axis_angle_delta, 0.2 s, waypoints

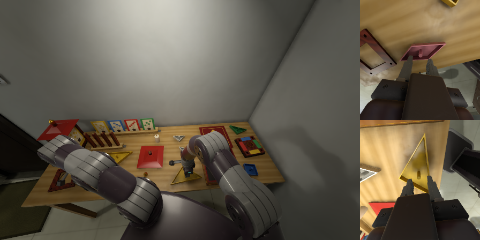R 333 122 85, 0 0 -100, -82 -58 1, 38. L 72 680 88, -1 0 -100, -4 -100 0, 38. Base. Camera 15 35 890, 65 27 -71, 38 -92 0

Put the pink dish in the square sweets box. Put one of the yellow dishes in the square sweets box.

right position: 0.1 0.2 -1.3
left position: 0.2 -0.1 -1.4
base: 0.0 0.0 0.0
